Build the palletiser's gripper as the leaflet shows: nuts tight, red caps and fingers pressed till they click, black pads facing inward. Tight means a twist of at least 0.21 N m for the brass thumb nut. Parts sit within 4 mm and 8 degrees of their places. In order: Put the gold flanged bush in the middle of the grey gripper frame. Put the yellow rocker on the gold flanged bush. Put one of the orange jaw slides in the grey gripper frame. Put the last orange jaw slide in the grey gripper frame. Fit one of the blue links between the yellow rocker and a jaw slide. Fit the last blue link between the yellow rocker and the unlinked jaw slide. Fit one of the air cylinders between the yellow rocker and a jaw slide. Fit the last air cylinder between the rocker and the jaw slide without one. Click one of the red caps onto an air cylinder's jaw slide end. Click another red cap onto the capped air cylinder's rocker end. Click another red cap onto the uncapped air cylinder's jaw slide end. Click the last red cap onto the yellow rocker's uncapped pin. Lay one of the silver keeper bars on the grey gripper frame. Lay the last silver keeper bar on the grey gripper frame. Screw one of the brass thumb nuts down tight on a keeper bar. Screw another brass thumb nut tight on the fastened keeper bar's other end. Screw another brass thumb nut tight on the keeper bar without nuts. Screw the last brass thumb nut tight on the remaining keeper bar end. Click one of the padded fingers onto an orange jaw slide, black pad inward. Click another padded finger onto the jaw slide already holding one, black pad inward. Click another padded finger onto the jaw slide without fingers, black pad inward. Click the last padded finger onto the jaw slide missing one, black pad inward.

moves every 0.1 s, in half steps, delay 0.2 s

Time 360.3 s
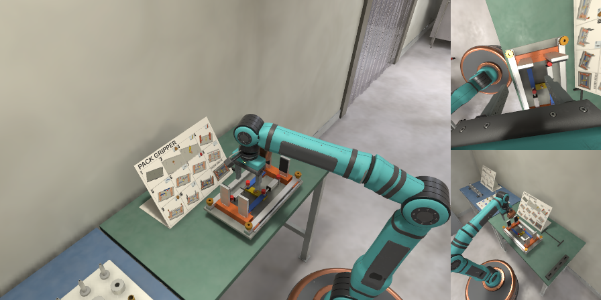C539 R520713476500600500423500564080

R531472521
hold
R507494502
hold
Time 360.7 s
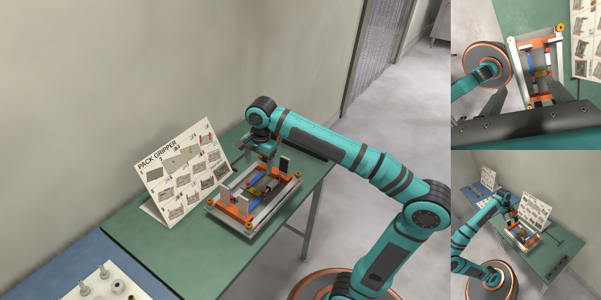C539 R527705482500600500423500564080

hold
hold
hold
hold
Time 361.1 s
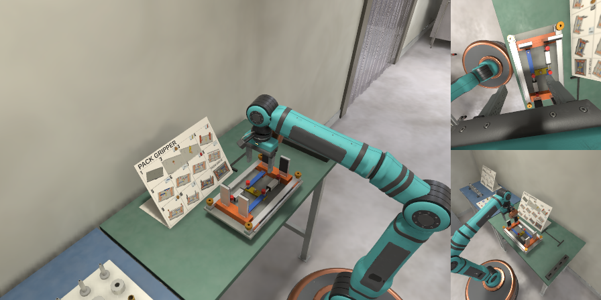C539 R528705482500600500423500564080

hold
hold
hold
hold
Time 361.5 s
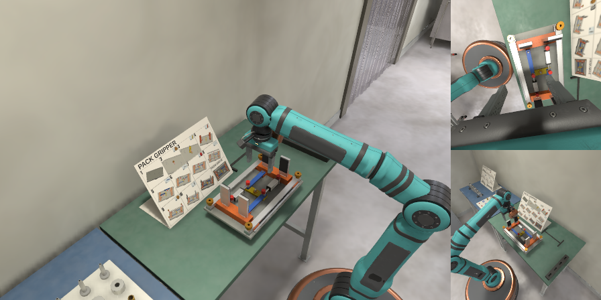C539 R528705482500600500423500564080

hold
hold
hold
hold
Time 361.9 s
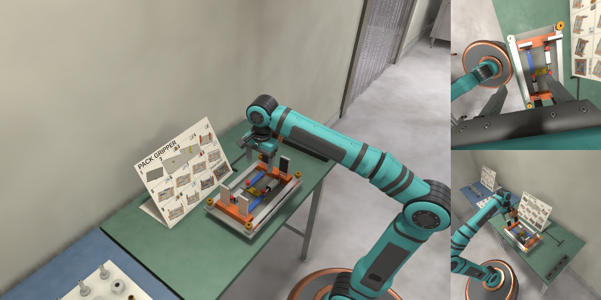C539 R528705482500600500423500564080

done
